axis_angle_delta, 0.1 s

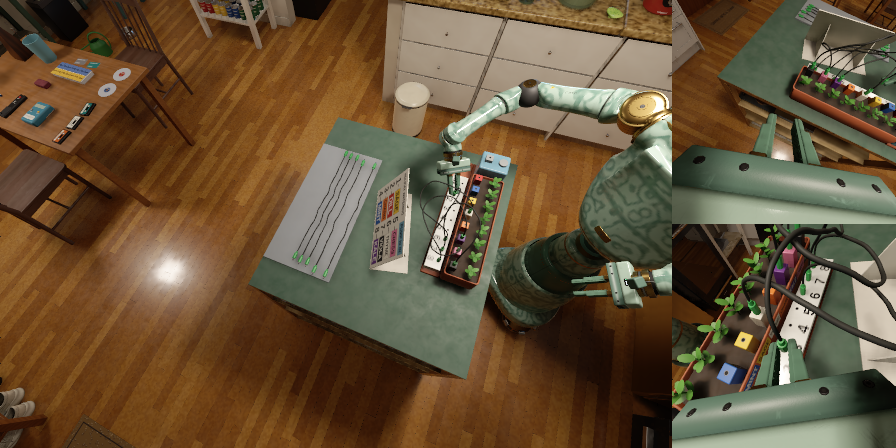R 485 -354 1012, 15 70 -70, 98 -22 -1, 12. L 404 121 1166, 62 -34 -71, -48 -88 0, 23. Base. Camera 1041 111 2093, -7 -42 -90, -94 34 -9

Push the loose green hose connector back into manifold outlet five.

right position: 1.8 3.3 -2.2; rotation: -0.12 -0.85 0.51 0.1; gripper: 0.0
left position: 0.0 0.0 0.0
